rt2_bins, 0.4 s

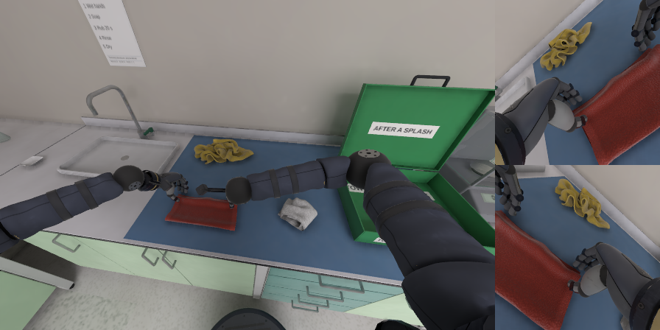R 510 15 941, 1 10 -99, 100 -6 0, 31, tips 15 24 125, 21 70 125, 4 70 126, -12 70 122, -27 72 109. L 559 217 942, -4 -10 -99, -92 40 0, 31, tips 15 -24 124, 21 -70 125, 4 -70 125, -12 -70 121, -28 -72 109. Base. Head -6 43. Camera 133 -8 1477, 73 -7 -68, -10 -100 0

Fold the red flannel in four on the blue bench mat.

0 135 124 148 128 128 128 150 128 125 128 128 131 128 128 130 128 128 132 128 128 131 128 135 128 149 128 128 128 149 128 132 128 128 125 128 128 125 128 128 125 128 128 125 128 128 128 128 128 128
